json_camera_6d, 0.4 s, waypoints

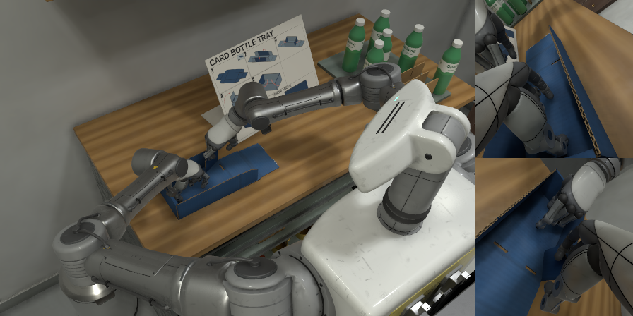R -51 -15 1412, -6 45 89, -85 44 -28, 24, tips 15 22 122, 17 79 123, 7 47 80, -11 43 71. L -137 104 1366, -2 65 76, -77 48 -42, 43, tips 12 -10 131, 16 -92 133, 6 -47 80, -11 -43 71. Base. Camera 1115, 1 -66 -75
{"right": {"position": [-0.051, -0.015, 1.412], "rotation": [0.522, 0.776, -0.353, -0.851, 0.445, -0.280], "gripper": 0.024, "thumb": [0.015, 0.022, 0.122], "index": [0.017, 0.079, 0.123], "middle": [0.007, 0.047, 0.080], "ring": [-0.011, 0.043, 0.071]}, "left": {"position": [-0.137, 0.104, 1.366], "rotation": [0.637, 0.595, -0.490, -0.771, 0.477, -0.423], "gripper": 0.043, "thumb": [0.012, -0.010, 0.131], "index": [0.016, -0.092, 0.133], "middle": [0.006, -0.047, 0.080], "ring": [-0.011, -0.043, 0.071]}, "base": [0.000, 0.000, 0.000]}

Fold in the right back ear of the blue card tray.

{"right": {"position": [-0.067, -0.031, 1.403], "rotation": [0.520, 0.778, -0.352, -0.852, 0.443, -0.280], "gripper": 0.025, "thumb": [0.015, 0.022, 0.122], "index": [0.017, 0.080, 0.124], "middle": [0.006, 0.047, 0.080], "ring": [-0.011, 0.043, 0.072]}, "left": {"position": [-0.138, 0.117, 1.374], "rotation": [0.635, 0.590, -0.499, -0.773, 0.473, -0.423], "gripper": 0.042, "thumb": [0.012, -0.009, 0.132], "index": [0.018, -0.088, 0.133], "middle": [0.006, -0.047, 0.079], "ring": [-0.011, -0.043, 0.071]}, "base": [0.000, 0.000, 0.000]}
